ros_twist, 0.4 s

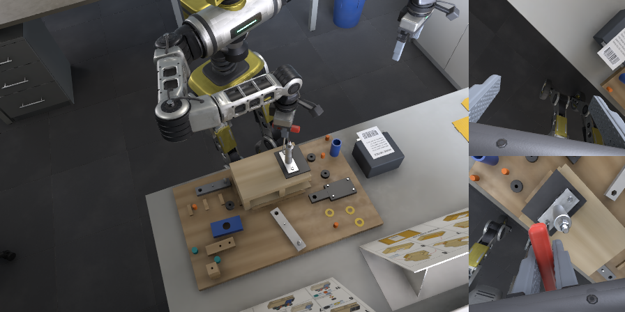R 382 -91 242, 0 0 -100, 57 -82 0, 16. L 431 363 310, 1 0 -100, 17 -99 0, 110. Base. Camera 833 -533 1109, -47 27 -84, 62 78 -10

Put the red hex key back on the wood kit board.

right_twist: {linear: {x: 0.001, y: -0.001, z: 0.002}, angular: {x: -0.01, y: 0.01, z: -0.87}}
right_gripper: {position: 0.014}
left_twist: {linear: {x: 0.000, y: 0.000, z: 0.000}, angular: {x: 0.00, y: 0.00, z: 0.00}}
left_gripper: {position: 0.110}
cmd_vel: {linear: {x: 0.000, y: 0.000}, angular: {z: 0.000}}
